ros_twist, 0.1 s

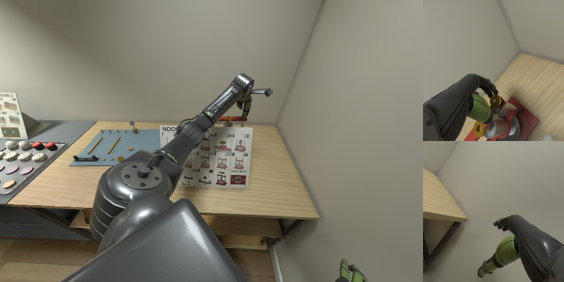R 368 -134 72, 58 0 -81, 81 -1 58, 96, tips 15 -12 123, 21 106 124, 4 106 125, -13 107 122, -28 104 102. L 620 463 238, 0 -1 -100, -86 -51 1, 26, tips 15 -27 124, 24 -68 125, 6 -68 125, -9 -40 66, -22 -39 59. Base. Head 51 43. Camera 74 66 646, 46 57 -68, 78 -63 0

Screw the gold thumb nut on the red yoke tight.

right_twist: {linear: {x: 0.000, y: 0.000, z: 0.000}, angular: {x: 0.00, y: 0.00, z: 0.00}}
right_gripper: {position: 0.096}
right_thumb: {thumb_x: 0.000, thumb_y: 0.000, thumb_z: 0.000}
right_index: {index_x: 0.000, index_y: 0.000, index_z: 0.000}
right_middle: {middle_x: 0.000, middle_y: 0.000, middle_z: 0.000}
right_ring: {ring_x: 0.000, ring_y: 0.000, ring_z: 0.000}
right_little: {little_x: 0.000, little_y: 0.000, little_z: 0.000}
left_twist: {linear: {x: 0.006, y: -0.004, z: 0.000}, angular: {x: 0.00, y: 0.02, z: 0.65}}
left_gripper: {position: 0.022}
left_thumb: {thumb_x: 0.000, thumb_y: 0.000, thumb_z: 0.000}
left_index: {index_x: 0.000, index_y: 0.000, index_z: 0.000}
left_middle: {middle_x: 0.000, middle_y: -0.017, middle_z: 0.001}
left_ring: {ring_x: 0.000, ring_y: 0.000, ring_z: 0.000}
left_little: {little_x: 0.000, little_y: 0.000, little_z: 0.000}
cmd_vel: {linear: {x: 0.000, y: 0.000}, angular: {z: 0.00}}
head: {pan: 0.00, tilt: 0.00}
